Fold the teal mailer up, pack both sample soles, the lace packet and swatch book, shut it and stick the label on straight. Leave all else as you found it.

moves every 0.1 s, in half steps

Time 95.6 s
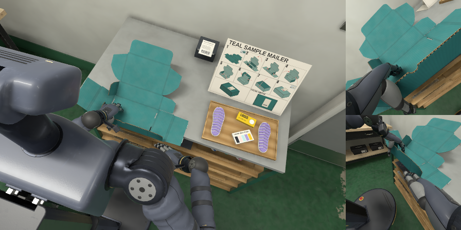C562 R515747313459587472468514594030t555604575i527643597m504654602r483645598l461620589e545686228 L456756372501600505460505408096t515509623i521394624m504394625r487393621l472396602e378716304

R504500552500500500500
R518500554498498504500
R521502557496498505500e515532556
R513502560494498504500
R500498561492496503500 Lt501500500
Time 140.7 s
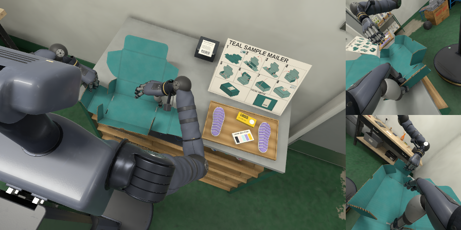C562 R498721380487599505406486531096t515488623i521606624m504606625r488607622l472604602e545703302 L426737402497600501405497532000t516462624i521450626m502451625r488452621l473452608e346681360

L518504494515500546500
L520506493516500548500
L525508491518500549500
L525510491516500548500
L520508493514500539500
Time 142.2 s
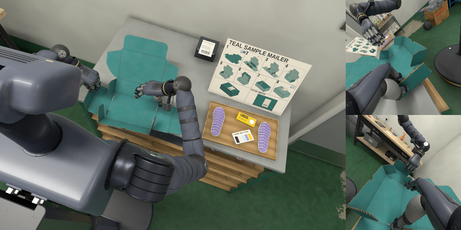C562 R498721380487599505406486532096t515488623i521606624m504606625r488607622l472604602e545703302 L427737402506600498406506532000t516461624i521450626m505451625r488452621l473452608e347682361

L487496505486498457500
L490496504485498459500
L492498503488500462500
L497498503493500475500
hold
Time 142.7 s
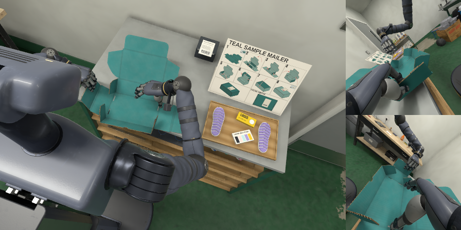C562 R498721380487599505406486532096t515488623i521606624m504606625r488607622l472604602e545703302 L426736402536593489412538530000t517461624i521449626m507451625r487452621l473452608e346686355

hold
hold
hold
Lt503459475i497527485
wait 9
Lm499512492r501501500
hold
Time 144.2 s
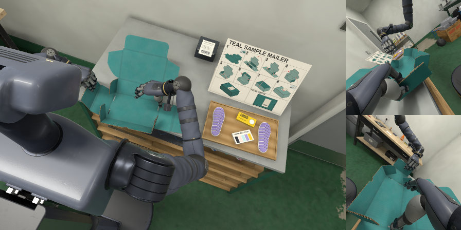C562 R498721380487599505406486532096t515488623i521606624m504606625r488607622l472604602e545703302 L426736402536593489412538530000t516461624i521449626m505451625r488452621l473452608e346686355

hold
Lm502509495r500502499
hold
L500500500
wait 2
Lm502511494
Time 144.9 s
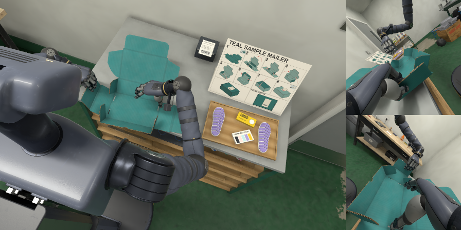C562 R498721380487599505406486532096t515488623i521606624m504606625r488607622l472604602e545703302 L426736402536593489412538530000t516461624i521449626m503450625r488452621l473452608e346686355

hold
hold
Li497528485m503509495
hold
hold
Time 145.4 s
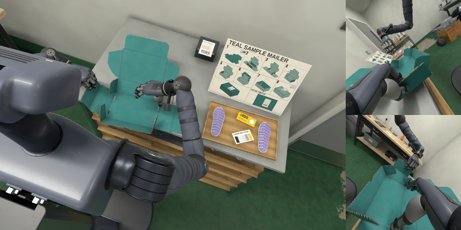C562 R498721380487599505406486532096t515488623i521606624m504606625r488607622l472604602e545703302 L426736402536593489412538530000t516461624i521449626m503450625r488452621l473452608e346686355

Lt503459475m502511494
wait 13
L500500500500504500500
L500500500498510499500
L502500501498512499500
L502500501500512500500
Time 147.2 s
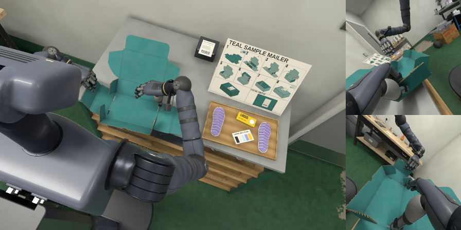C562 R498721380487599505406486532096t515488623i521606624m504606625r488607622l472604602e545703302 L426736402535592486414538535000t516461624i521449626m503451625r488452621l473452608e348686356

L502500501500512500500
L499500502499510502500
L501500503499510502500i497529484r500500501
L502500501500510500500
L501502498500508500500
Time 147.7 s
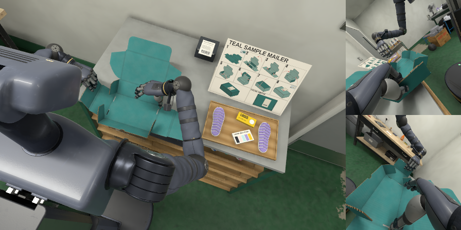C562 R498721380487599505406486532096t515488623i521606624m504606625r488607622l472604602e545703302 L427736403534593483418538543000t516461624i521449626m503451625r488452622l473452608e351687360

Lt502460476r501506497
hold
hold
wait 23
Li496530484m501509495
hold
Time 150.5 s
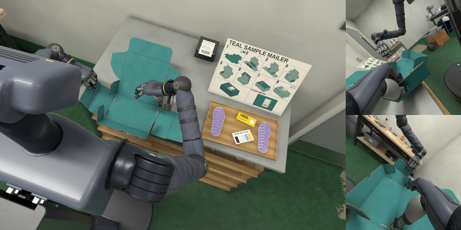C562 R498721380487599505406486532096t515488623i521606624m504606625r488607622l472604602e545703302 L426736403534593483418538543000t516461624i521449626m502452624r488454621l473452608e351687360

hold
hold
hold
hold
hold
hold
hold
hold
hold
hold
Lt501459476i496529484r501504498
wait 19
Lt500459475i496530483m503509495
hold
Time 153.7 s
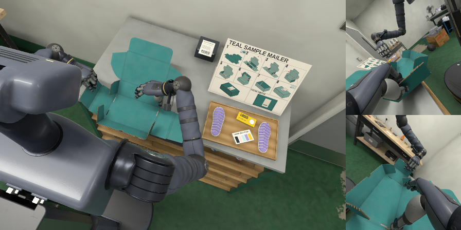C562 R498721380487599505406486532096t515488623i521606624m504606625r488607622l472604602e545703302 L427736403534593483418538543000t515461624i521449626m504451625r488454621l473452608e351687360

hold
Lm500508495
hold
hold
hold
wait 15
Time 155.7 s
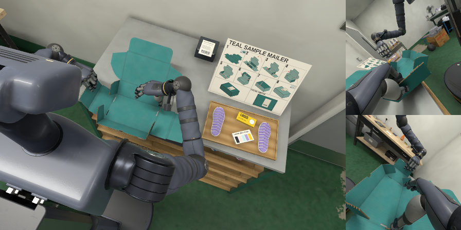C562 R498721380487599505406486532096t515488623i521606624m504606625r488607622l472604602e545703302 L426736403534593483418538543000t515461624i521449626m503451624r488454621l473452608e351687360

R465520520496498490500 Lt498477490i498516493m501504498r501502499
R433544539492496477500 Lt500501500i500499500m500501500r500501500
R436558538493496480500 Lt500501500i500499500m500499500r500498500l500498500
R457566523496498490500 Lt500502500i500498500m500497500r500497500l500497500
R478582510500498496500 Lt499502500i500497500m500496500r500496500l499496500
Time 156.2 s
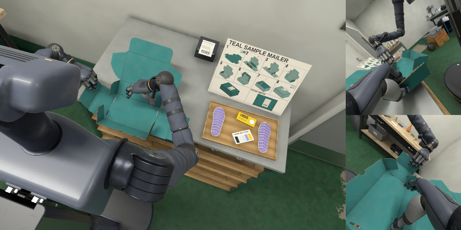C562 R486733387499600499404500530096t515488623i521606624m504606625r488607622l472604602e537703312 L426736403534593482418538543001t516464624i522447626m503450625r488452621l474451608e351687360

R491596501 L503494499t499507500i500487501m500490500r500493499l499489501
R496590498 L497484501t499515500i499483499m500486500r500482501l498482501
R496574500 L489474506t500521500i499479499m500477500r500474501l499479501
R497554501 L483462510t500524500i500477499m500476501r500473501l499477501
R498538499 L481452509t500525500i500475500m501475501r500473500l499474498
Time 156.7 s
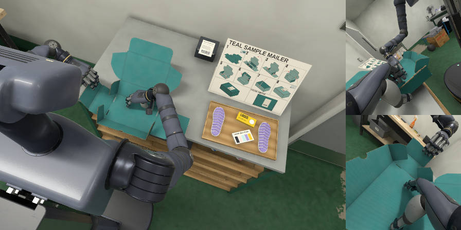C562 R484755388500600500404500529096t515488623i521606624m504606625r488607622l472604602e532707309 L424731404533593483418538544048t515486625i521422626m503424625r488424622l471425610e350685361

R501526498 L488454502501496503500t500525498i500475499m501473500r500477501l500478496
R502524496 L500464496502488505500t500518498m501477499r500481499l501484494
R502522496m499501501 L507472483503468512500i500492499m500486499r500487499l501488494e449470472
L514476473504450517500i500495499r500491499e429456457
L518480464504440521500
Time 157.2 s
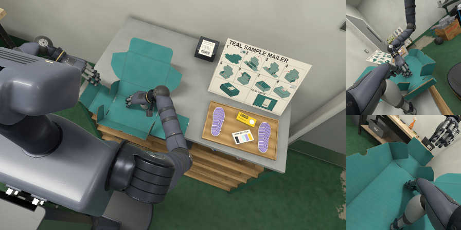C562 R484756388498600502404497529096t515487622i521606624m505605624r488607622l472604602e531707309 L424721401528596492407529525096t515512623i521396625m504394625r487395622l472399604e338677355

L524486460504436521500
R503522497m498502501 L531492459501440518500
Rm498503502 L535498458498446514500e489500480
Rt501502500 L540508456497448512500e510542476
L546516454495444511500e530572476
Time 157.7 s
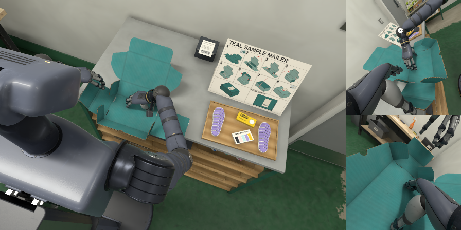C562 R484756388498600502404497529096t515487622i521606624m505605625r488607622l472604602e531707309 L432720389511599503405512472096t515512623i521394624m504394625r487393622l472398603e332673348

L550520454495442511500e552596474
Rt501503501 L555522454496442509500
Rt501504501m498503501 L555528452497442507500
Rt501505501 L556534450495444507500
L559544449496448505500
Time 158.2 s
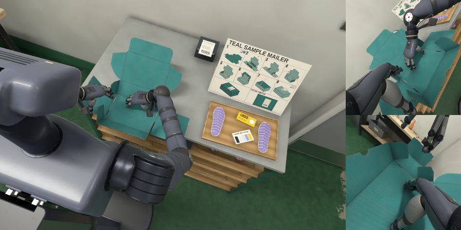C562 R484756388498600502404497529096t515488622i521606624m505606625r488607622l472604602e532707309 L446726374502600502433503426096t515512623i521394624m504394625r487393622l472398603e353701338

Rt501504501 L562556446496450505500
Rm497502501 L546546459496462505500
L520522483
hold
hold
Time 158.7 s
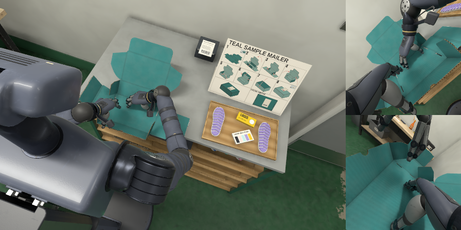C562 R485756388498600502404497528096t515489622i521606624m504607625r488607622l472604602e532707309 L455734365500600501455501411096t515512623i521394624m504394625r487393622l472398603e369713326

L500502504500500500500
Rm497502501
Rt502504501
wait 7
Rm497502500
hold
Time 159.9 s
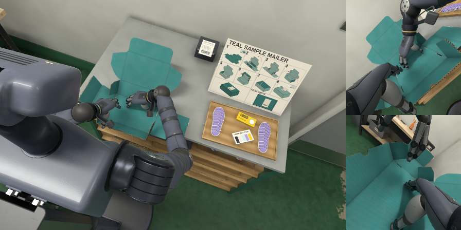C562 R485756388498600502404497528096t515489622i521606624m504607625r488607622l472604602e532707309 L455734365500600501455501411096t515512623i521394624m504394625r487393622l472398603e369713326

hold
Rm497501501
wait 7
Rm497501502
hold
hold
hold
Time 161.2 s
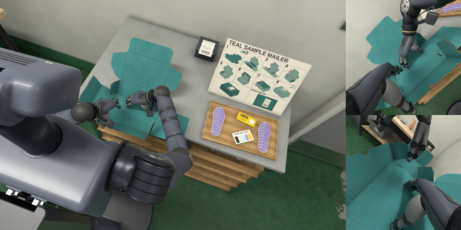C562 R484756388498600502404497528096t515489622i521606624m504606626r488607622l472604602e532707309 L455734365500600501455501411096t515512623i521394624m504394625r487393622l472398603e369713326

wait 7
Rm497501500
hold
hold
hold
hold
hold
hold
Rm497501502 L498514495498494499500
